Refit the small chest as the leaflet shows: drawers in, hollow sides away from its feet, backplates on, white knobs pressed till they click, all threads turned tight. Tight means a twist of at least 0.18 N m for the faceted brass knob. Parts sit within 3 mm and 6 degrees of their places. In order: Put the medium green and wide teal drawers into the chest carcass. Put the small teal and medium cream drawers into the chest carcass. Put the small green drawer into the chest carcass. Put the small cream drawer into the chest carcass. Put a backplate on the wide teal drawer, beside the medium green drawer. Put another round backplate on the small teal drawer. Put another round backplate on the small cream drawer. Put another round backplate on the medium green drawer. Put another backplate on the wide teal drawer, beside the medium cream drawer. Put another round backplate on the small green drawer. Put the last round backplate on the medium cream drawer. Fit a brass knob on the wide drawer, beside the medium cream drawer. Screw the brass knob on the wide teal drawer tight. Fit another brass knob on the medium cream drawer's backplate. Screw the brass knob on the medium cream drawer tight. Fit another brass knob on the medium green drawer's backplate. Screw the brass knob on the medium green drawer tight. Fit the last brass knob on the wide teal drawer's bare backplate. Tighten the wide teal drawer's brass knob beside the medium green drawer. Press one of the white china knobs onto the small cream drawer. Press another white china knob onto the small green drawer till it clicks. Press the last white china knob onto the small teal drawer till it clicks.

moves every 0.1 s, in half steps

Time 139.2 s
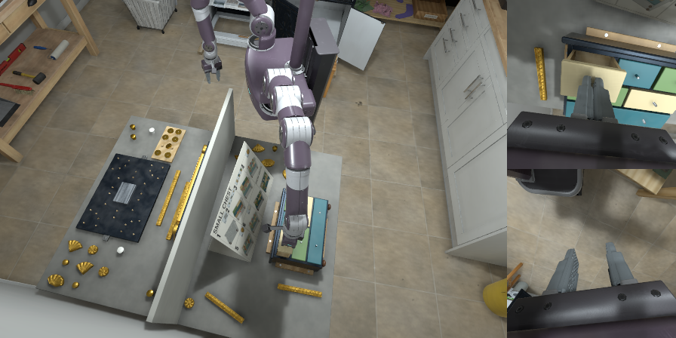C562 R456784539500600500409500459043e457657540 L543774319501600500521500598005e537668368

hold
hold
L502524502
L502552502
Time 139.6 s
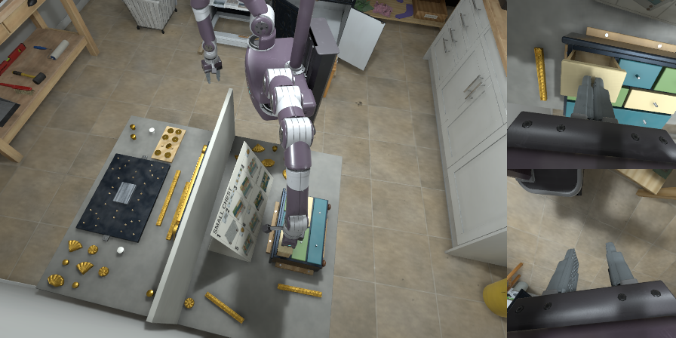C562 R456784539500600500409500459043e457657540 L543776319501600500521500598005e537670368

L502568502
L500566502
L500550502
L499530504
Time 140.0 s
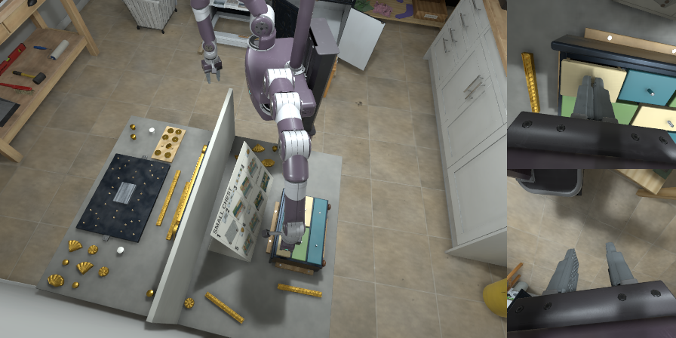C562 R456784539500600500409500459043e457657540 L543789319500600501521499598005e538681365

L501512504
hold
hold
hold
hold
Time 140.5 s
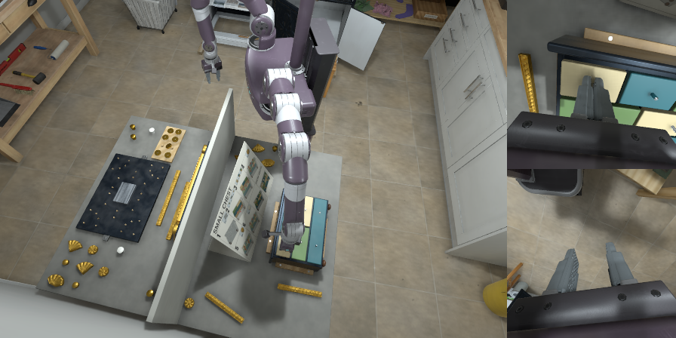C562 R456784539500600500409500459043e457657540 L543792319501600500521500598005e538682365

hold
L500496500
hold
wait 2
L502498502500500500538
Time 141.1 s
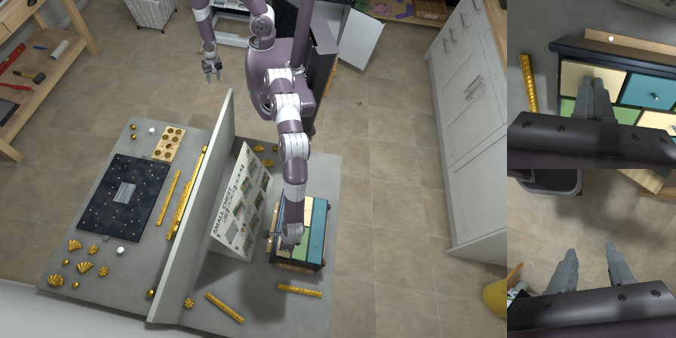C562 R456784539500600500409500459043e457657540 L543792319501600500521500598005e538682365

hold
hold
hold
L497480504
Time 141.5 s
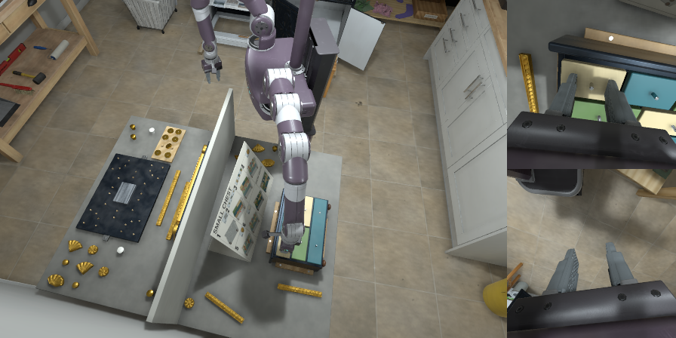C562 R456784539500600500409500459043e457657540 L543792319501600500521500598043e538682365

L491450505
L479420509500502500500
L468404516500504500500
L459396521500506500500
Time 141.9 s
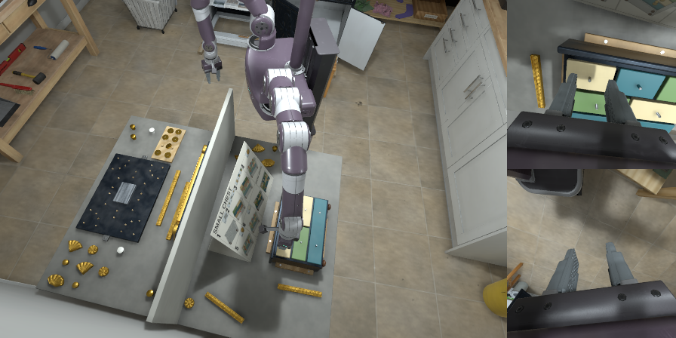C562 R456784539500600500409500459043e457657540 L539778320501600500523500597043e535669368

L452394524502506500500
L448398527502508500500
L441402530502510502500
L439406534502514502500
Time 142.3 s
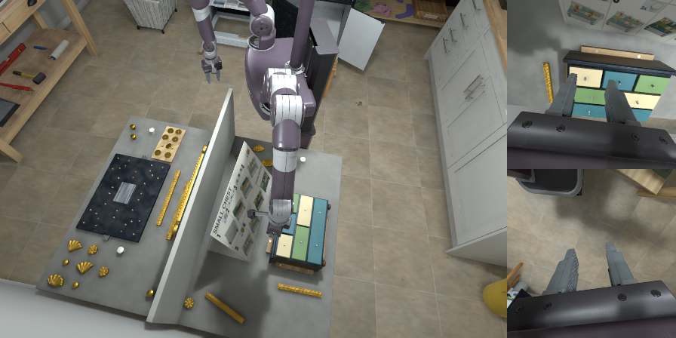C562 R456784539500600500409500459043e457657540 L528757325501600499528500596043e528651376

L434408538502516500500
L432414543502518500500
L427420549502518500500
L422426552502522500500
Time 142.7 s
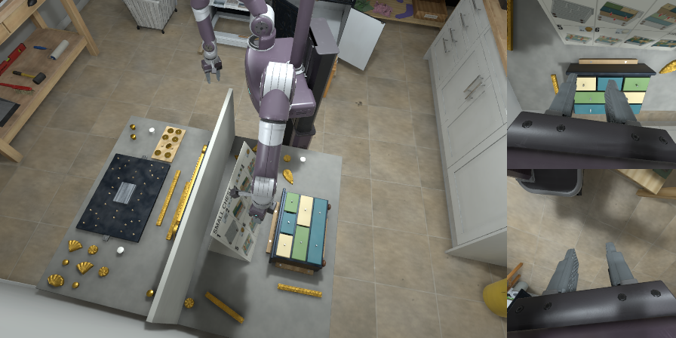C562 R456784539500600500409500459043e457657540 L514739333501600499540500592043e521638387

L420434554502526500500
L419442560502528502500
L415448563502530502500
L412458567502532500500
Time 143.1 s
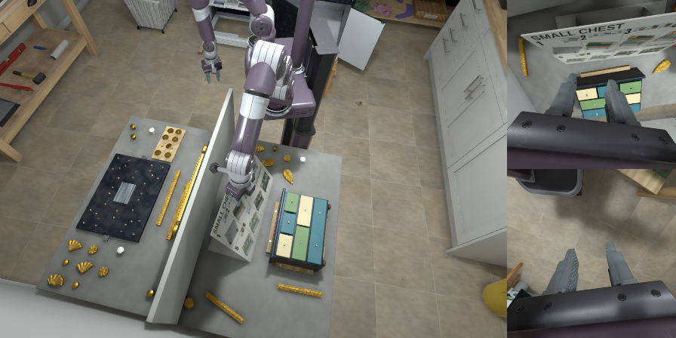C562 R456784539500600500409500459043e457657539 L496727345500600499557500582043e514629399

L412466571502534500500
L412476573504536501500
L411482575502536502500
L411492575502536502500
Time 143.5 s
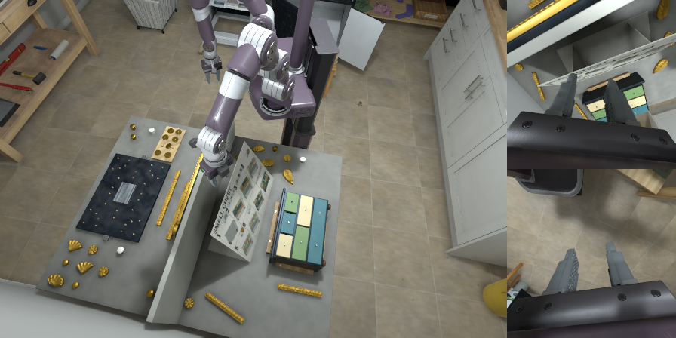C562 R456784539500600500409500459043e457657539 L477722359501600500576500565043e507626408

L413498577502536502500
L413508577502536500500
L415514577502536502500
L415524577502536502500
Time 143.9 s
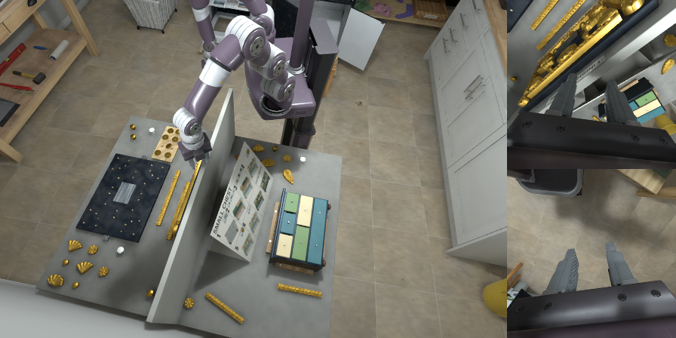C562 R456784539500600500409500459043e457657539 L459723374501600500590499544043e499626414

L419532578502534502500
L423540576502532502500
L425546577502532502500
L429552575502530500500
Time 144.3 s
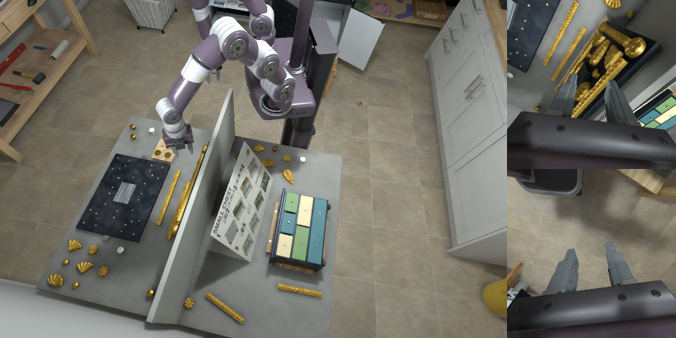C562 R456784539500600500409500459043e457657540 L442731390501600500598499521043e488631418

L432560572500526502500
L436568570500524502500
L440574569502522502500
L445580565502520502500
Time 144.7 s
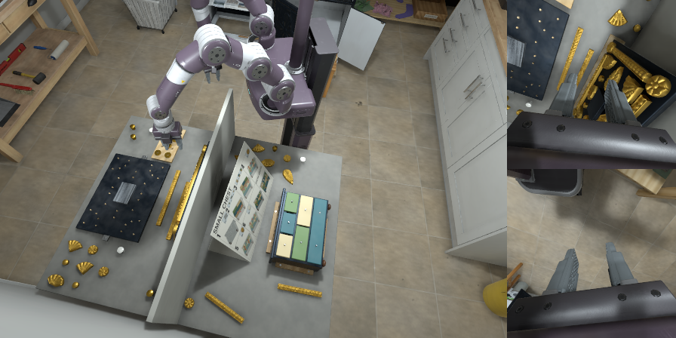C562 R456784539500600500409500459043e457657540 L428745404501600500600499504043e475640423

L449584562502518502500
L452588560500516502500
L456590559500516502500
L460592557502514502500
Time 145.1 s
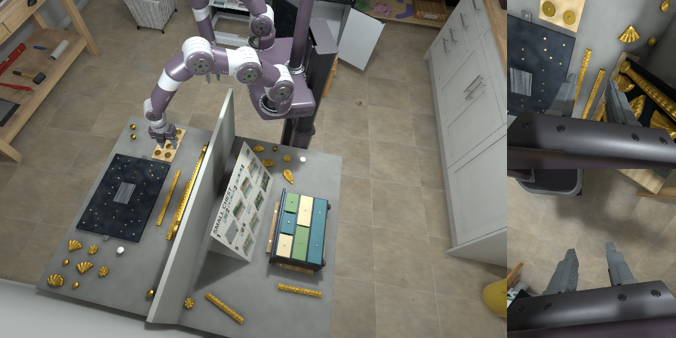C562 R456784539500600500409500459043e457657540 L418763416501600500600499491043e463655428

L460594555502512502500
L463598553500510502500
L465600552500510502500
L469600548502508502500
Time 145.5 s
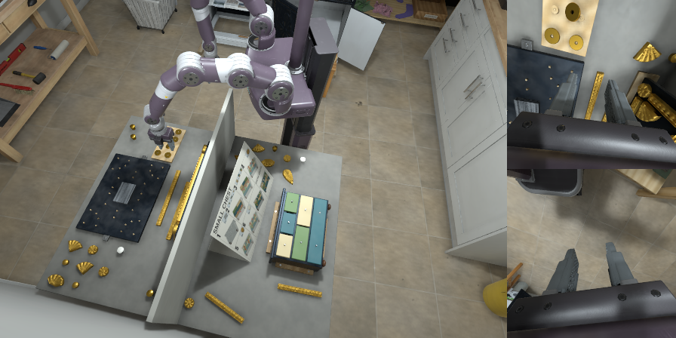C562 R456784539500600500409500459043e457657540 L409783427501600500599499483043e454674434

L472602547502506502500
L476596541500506502500
L484584532
L489558521501502504500
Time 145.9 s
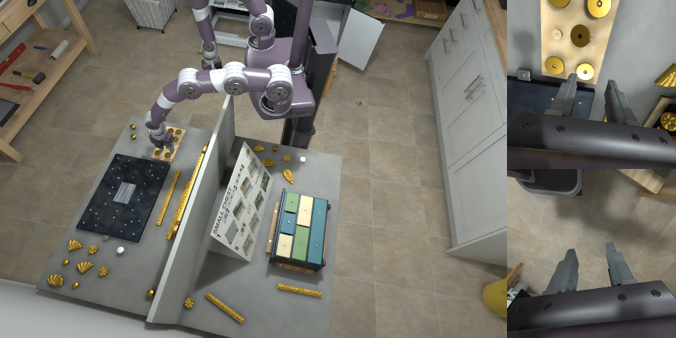C562 R456784539500600500409500459043e457657540 L404803436502600500598498479043e451695439

L497528510
hold
hold
hold
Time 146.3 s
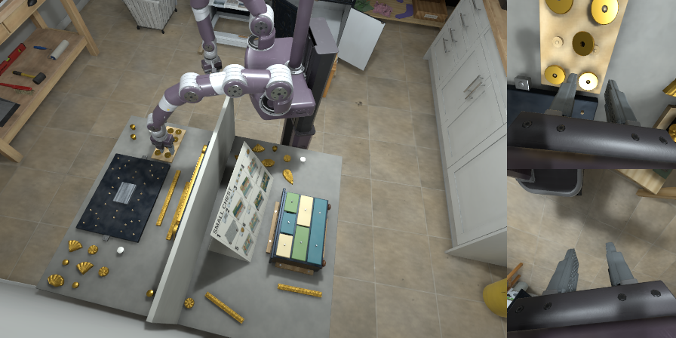C562 R456784539500600500409500459043e457657540 L403806437500600501598500479043e451698440

hold
hold
L502500498
hold
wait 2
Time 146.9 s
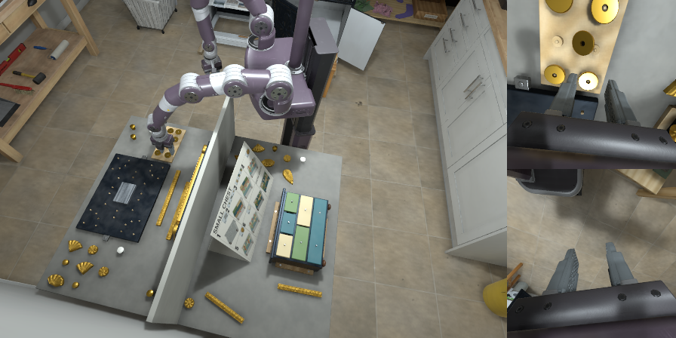C562 R456784539500600500409500459043e457657540 L403807437500600501598500479043e451699440

L499510494498500500494
L493522491
L495526493
L499522496
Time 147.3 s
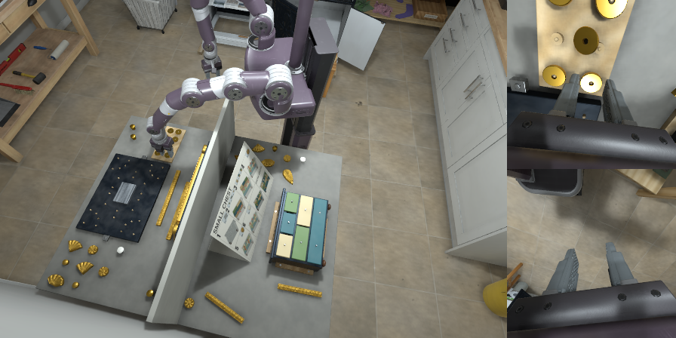C562 R456784539500600500409500459043e457657540 L402811435501600500598499479037e451704439

L502514498
hold
hold
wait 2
L502498500500500500490
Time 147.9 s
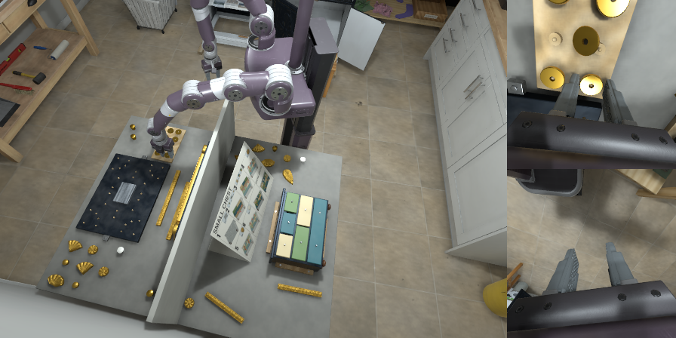C562 R456784539500600500409500459043e457657540 L402812435500600500598500479037e452707439

hold
hold
hold
L502496500
L502488500
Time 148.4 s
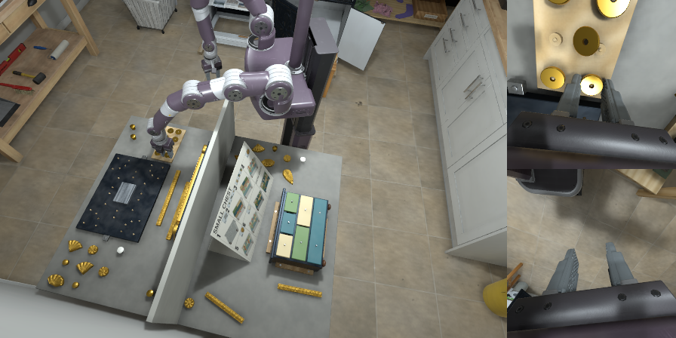C562 R456784539500600500409500459043e457657540 L402812435500600500598500479032e452707439

L504474499
L512450489
L519428478
L527410467
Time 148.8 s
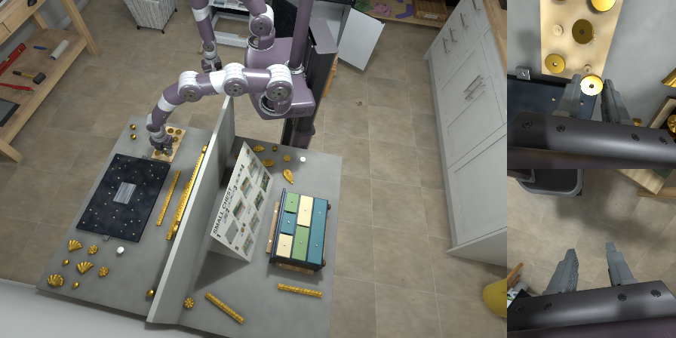C562 R456784539500600500409500459043e457657540 L404801433500600500598500479032e451695438

L534402460500498500500
L538398457500496498500
L540398455500496498500
L541400453500496498500
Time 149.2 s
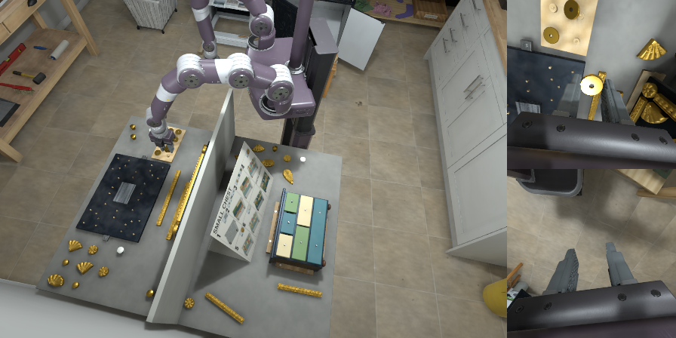C562 R456784539500600500409500459043e457657540 L411781424499600500598501481032e455672433

L545402452500494498500
L547404452500492498500
L547404452500492498500
L549406450500492498500
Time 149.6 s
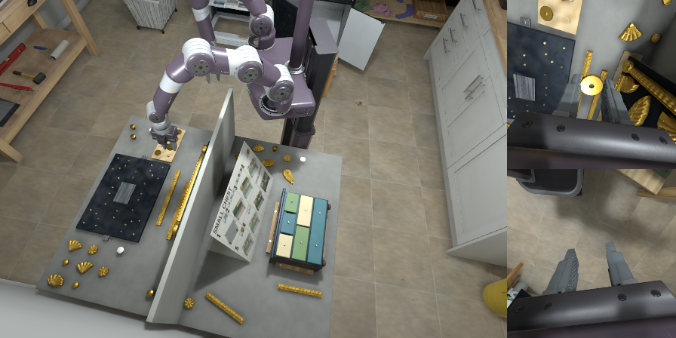C562 R456784539500600500409500459043e457657540 L421761414499600500599501486032e464653427

L553410449498490498500
L556412447498488498500
L558414445500486498500
L562418444500484498500
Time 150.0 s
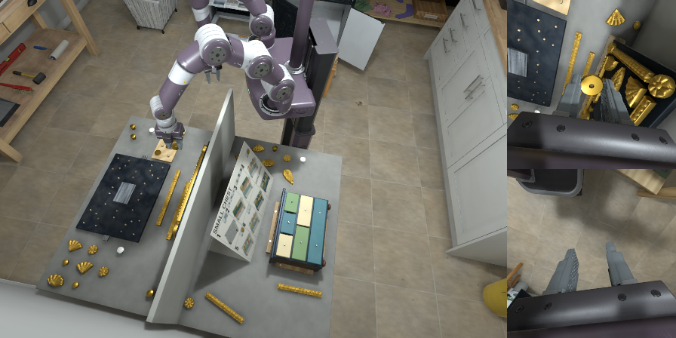C562 R456784539500600500409500459043e457657540 L432743403499600500600501495032e477639423

L566422442500482498500
L572428441500478498500
L577434440500476498500
L581444438498472498500
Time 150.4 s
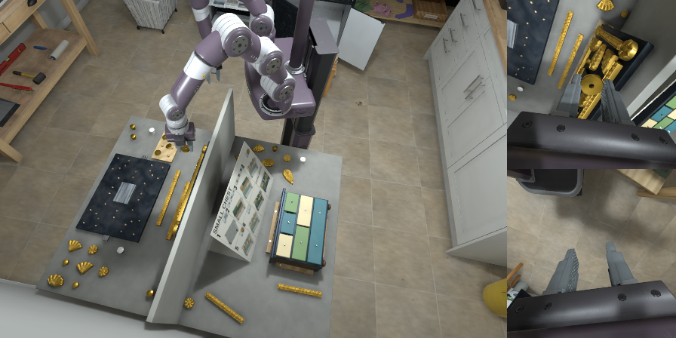C562 R456784539500600500409500459043e457657540 L447729391499600501599501511032e491629420

L587454439498470498500
L591464438500466498500
L593472438500464498500
L597484436498462498500
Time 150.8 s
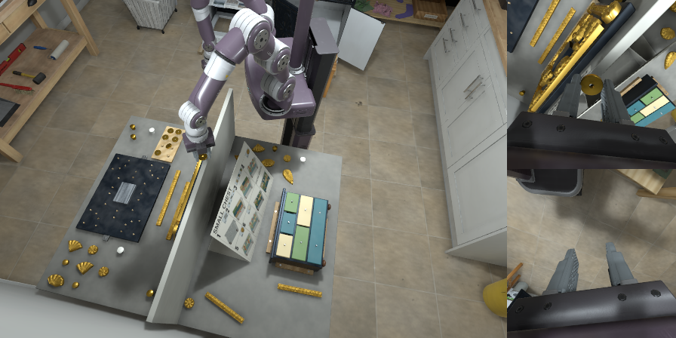C562 R456784539500600500409500459043e457657540 L465723378499600501594500535032e503624418

L599496439498460498500
L601506441500460498500
L599512443498460498500
L600518443498460498500
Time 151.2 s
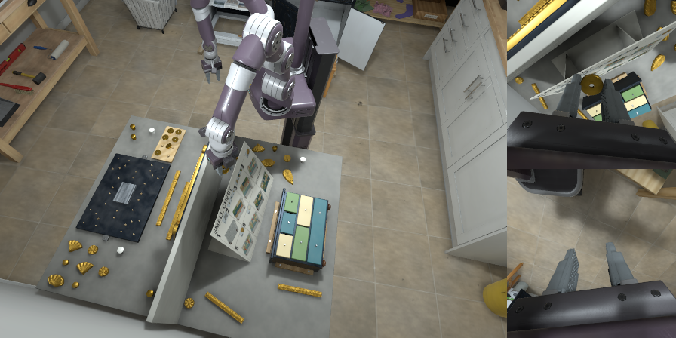C562 R456784539500600500409500459043e457657540 L486724366499600501580500560032e511623413

L600524445498460498500
L600530447498460500500
L598536449498460498500
L598540449498462498500
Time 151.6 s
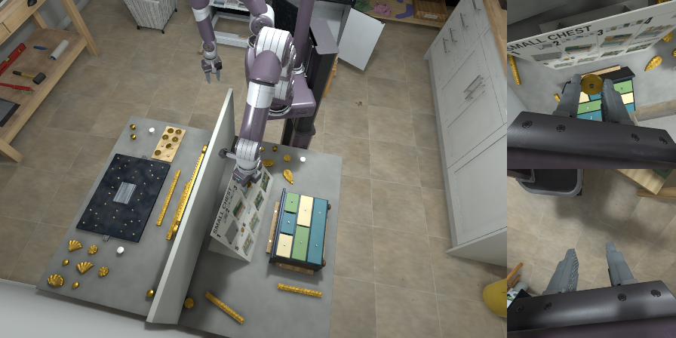C562 R456784539500600500409500459043e457657540 L506731355499600501559500580032e518626405

L595542450498464498500
L595546450498464498500
L595548452498466498500
L593550452498468500500
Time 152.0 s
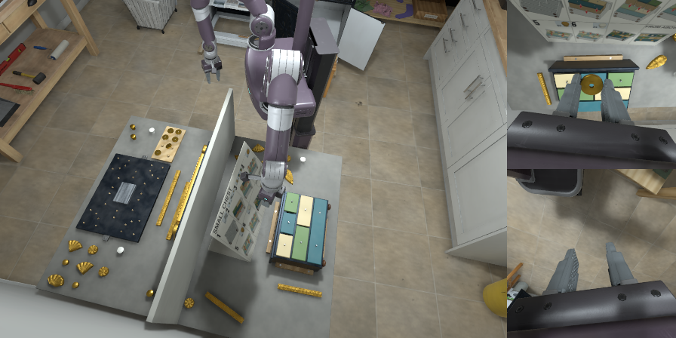C562 R456784539500600500409500459043e457657540 L525741345500600501538500593032e526633394

L593552452498470500500
L591554454498472498500
L591554454498474498500
L591556454498476498500
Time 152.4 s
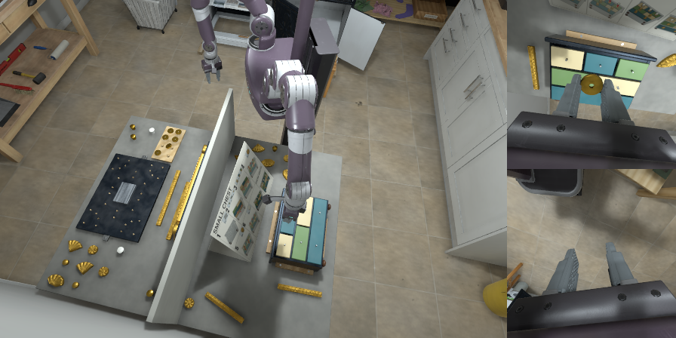C562 R456784539500600500409500459043e457657540 L544753335499600501519499598032e536644383

L589558455498478498500
L589560455498478498500
L587560455498480500500
L585562455498482500500
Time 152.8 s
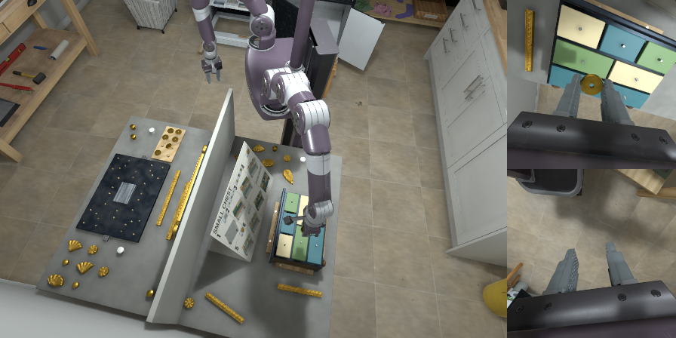C562 R456784539500600500409500459043e457657540 L562765325499600501504499600032e547659375

L582564459498484498500
L569560465498486498500
L554552473498490498500
L530532486
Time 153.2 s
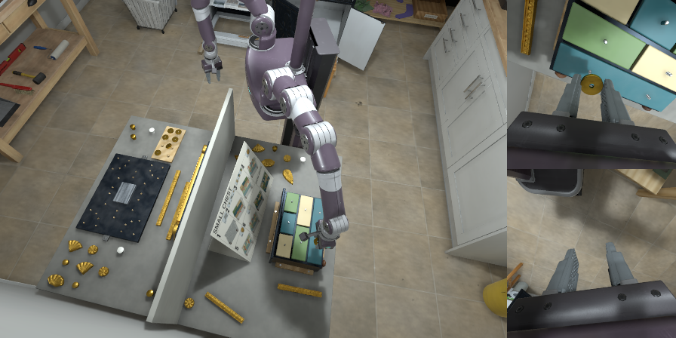C562 R456784539500600500409500459043e457657540 L575777319500600501496499600032e555677370

hold
L502498500498500500500
hold
L500498502
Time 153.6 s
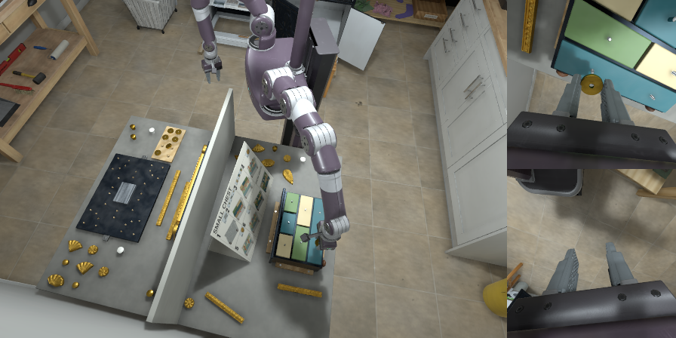C562 R456784539500600500409500459043e457657540 L575778318500600501496499600032e556679370

L500502502
L502516502
L502530502
L501538504
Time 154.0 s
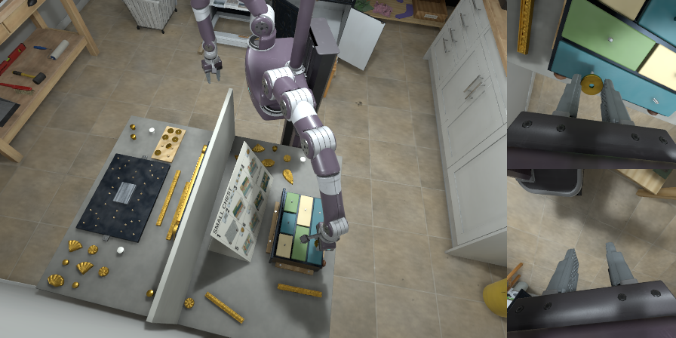C562 R456784539500600500409500459043e457657540 L575782318500600501496499600032e556682370

L502536502
L499528504
L500518502
L500510502
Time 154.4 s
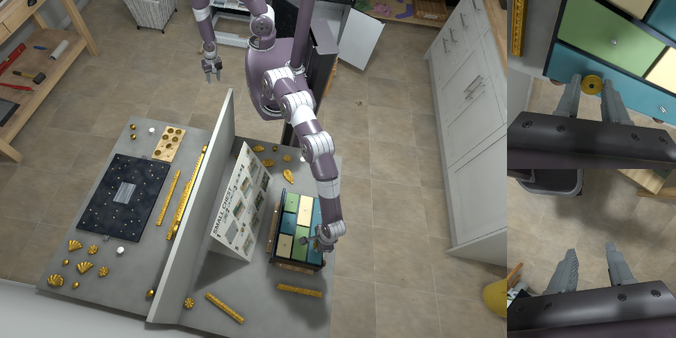C562 R456784539500600500409500459043e457657540 L575788319500600501496499600032e556687369

L499510504
L500514502
L500518502
hold
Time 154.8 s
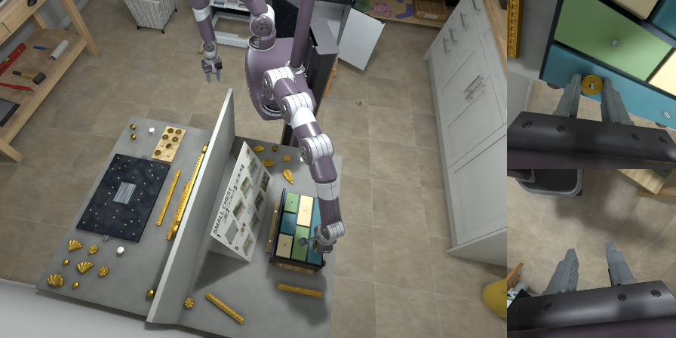C562 R456784539500600500409500459043e457657540 L575792319500600501496499600032e557690369

L500502502
hold
hold
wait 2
L499496504
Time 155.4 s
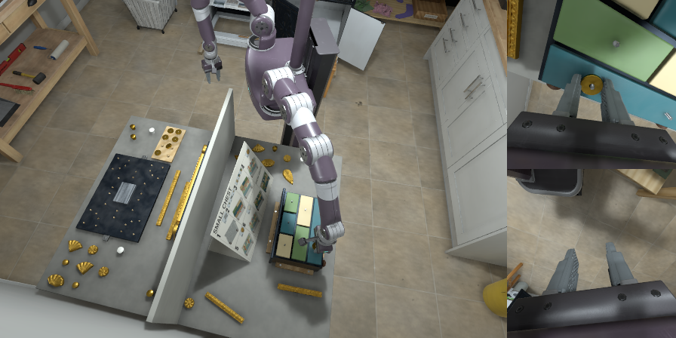C562 R456784539500600500409500459043e457657540 L575792319500600501496499600032e557690369

hold
hold
hold
L500498502500500500512
hold
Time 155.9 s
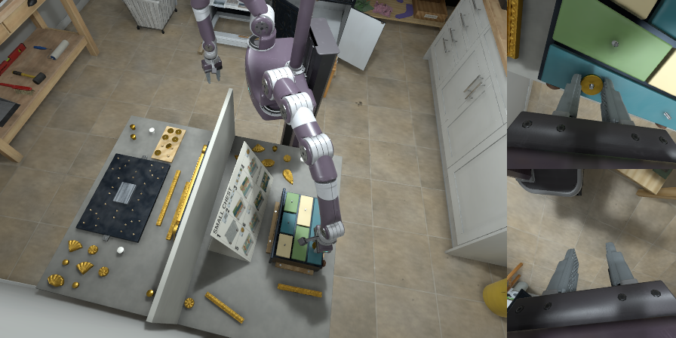C562 R456784539500600500409500459043e457657540 L575791319500600501496499600042e557690369

hold
hold
L492482503500502500500
L479456503500506500500
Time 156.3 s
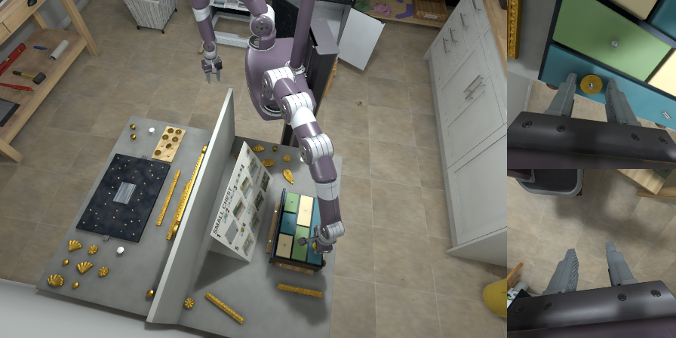C562 R456784539500600500409500459043e457657540 L575791319500600501496499600044e556689369

L463428503498510500500
L449414505500516500500
L434408509500520500500
L428410513502522500500
